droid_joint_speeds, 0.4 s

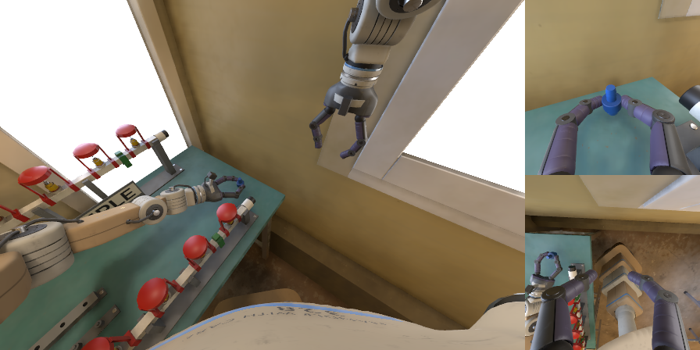R joints 141 20 -128 97 -66 45 -67, 394 -224 311, -2 1 -100, -68 -74 1, 46, tips 0 -31 146, 0 31 147. L joints 54 24 -91 66 0 14 148, 525 14 52, 43 -83 -34, -89 -46 0, 21, tips 0 18 145, 0 -20 147. Torso joints 538. Base. Camera 97 -12 584, 65 -10 -75, -15 -99 0

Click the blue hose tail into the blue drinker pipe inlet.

[0.00, 0.00, 0.00, 0.00, 0.00, 0.00, 0.00, 0.64, 0.000, 0.000, 0.000, 0.000, 0.000, 0.000, 0.25, 0.27, 0.17, 0.64, -0.31, -0.36, 0.18, 0.95, 0.000, 0.000, 0.000, 0.000, 0.000, 0.000, 0.000, 0.000, 0.000, 0.000]
